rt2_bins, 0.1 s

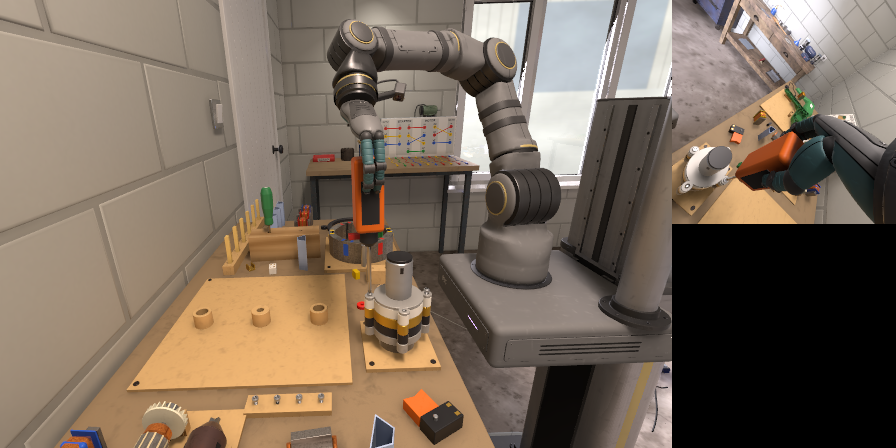R 365 140 281, 1 0 -100, -4 100 0, 35, tips 12 13 104, 21 61 105, 6 61 105. Base. Camera 418 614 383, -1 -94 -33, -100 2 -3

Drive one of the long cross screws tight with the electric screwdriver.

0 128 128 128 128 128 128 191 128 128 128 128 128 128 128 128 128 128 128 128
